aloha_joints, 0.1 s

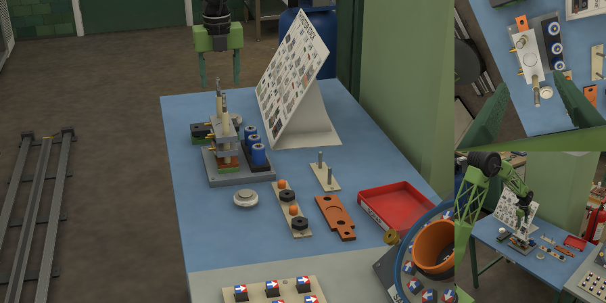R joints -1 28 109 1 43 -89, 770 15 234, 0 1 -100, 100 -1 0, 68. Torso joints 610. Base. Camera 592 -1401 793, 12 88 -46, 99 -16 -5
[-0.018, 0.483, 1.906, 0.011, 0.752, -1.551, 0.65, 0.610, 0.000, 0.000, 0.000]

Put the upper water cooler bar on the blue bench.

[-0.018, 0.524, 1.942, 0.008, 0.675, -1.548, 0.65, 0.610, 0.000, 0.000, 0.000]
